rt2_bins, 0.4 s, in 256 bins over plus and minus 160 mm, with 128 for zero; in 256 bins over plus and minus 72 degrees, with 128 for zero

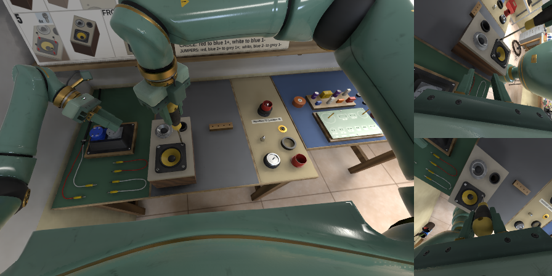R 390 61 281, 0 0 -100, 76 -66 1, 31. L 445 267 186, -25 -70 -67, -83 -20 52, 40. Base. Head -5 59. Camera 126 -6 598, 51 -4 -86, -9 -100 0

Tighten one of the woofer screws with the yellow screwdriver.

0 127 129 128 128 128 219 253 128 128 128 128 128 128 163 128 128 128 128 128
